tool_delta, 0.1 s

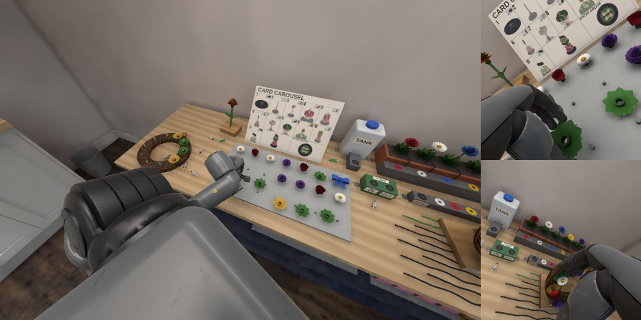R 552 229 35, 0 100 0, 71 0 71, 96, tips 17 -13 122, 29 106 123, 6 107 125, -18 107 121. L -16 572 394, 0 100 0, -30 0 -95, 50, tips 17 -12 124, 26 -78 125, 6 -80 124, -13 -41 61. Base. Head 45 50. Camera 649, 0 76 64, 100 0 0

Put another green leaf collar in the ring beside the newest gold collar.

R500500500t500500500 L460487474500500492485t500496500i500502500m500501500r500500500 B500500500 E500500
